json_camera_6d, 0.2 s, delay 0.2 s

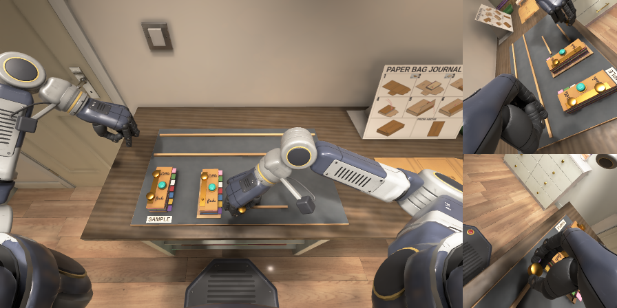R 30 149 512, 0 58 81, -95 26 -19, 16, tips 15 30 124, 24 61 126, 6 61 125, -10 40 59, -21 41 53. L -294 -31 528, 1 58 81, -100 7 -5, 0, tips 21 -44 81, 17 -48 124, 6 -44 74, -10 -40 66, -22 -39 59. Base. Head 0 54. Camera 1479, 0 -59 -81
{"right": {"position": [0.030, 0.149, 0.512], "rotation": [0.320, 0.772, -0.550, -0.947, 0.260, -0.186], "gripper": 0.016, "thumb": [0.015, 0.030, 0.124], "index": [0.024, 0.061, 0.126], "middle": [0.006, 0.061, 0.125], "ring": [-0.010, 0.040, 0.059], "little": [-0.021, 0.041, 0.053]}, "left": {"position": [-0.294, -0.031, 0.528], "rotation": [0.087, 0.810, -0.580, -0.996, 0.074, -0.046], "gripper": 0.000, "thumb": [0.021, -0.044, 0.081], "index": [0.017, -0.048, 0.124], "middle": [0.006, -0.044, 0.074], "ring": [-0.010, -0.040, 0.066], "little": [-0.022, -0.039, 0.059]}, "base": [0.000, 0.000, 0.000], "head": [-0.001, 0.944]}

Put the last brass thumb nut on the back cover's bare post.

{"right": {"position": [-0.042, 0.125, 0.521], "rotation": [0.768, 0.520, -0.373, -0.640, 0.625, -0.447], "gripper": 0.001, "thumb": [0.016, 0.045, 0.120], "index": [0.022, 0.053, 0.123], "middle": [0.006, 0.054, 0.123], "ring": [-0.010, 0.041, 0.057], "little": [-0.021, 0.042, 0.050]}, "left": {"position": [-0.295, -0.031, 0.529], "rotation": [0.087, 0.809, -0.581, -0.996, 0.075, -0.046], "gripper": 0.000, "thumb": [0.022, -0.044, 0.081], "index": [0.017, -0.047, 0.125], "middle": [0.006, -0.043, 0.074], "ring": [-0.010, -0.040, 0.067], "little": [-0.022, -0.038, 0.060]}, "base": [0.000, 0.000, 0.000], "head": [-0.001, 0.944]}
